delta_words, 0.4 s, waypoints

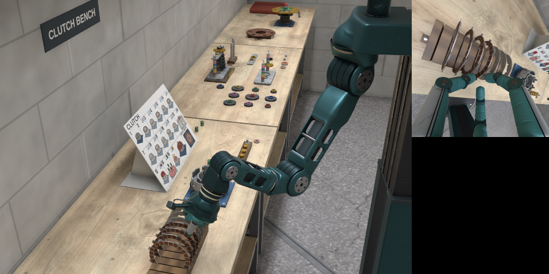R -52 895 1138, -28 85 45, 38 -33 86, 22, tips 0 -19 153, 17 10 153, -17 10 153. Base. Camera 1905, -1 47 88, 100 2 0

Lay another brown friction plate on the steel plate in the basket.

R left 32 down 5 near 59 tipaway 2 cw 2 tipright 2 close 1i500500500m499500500
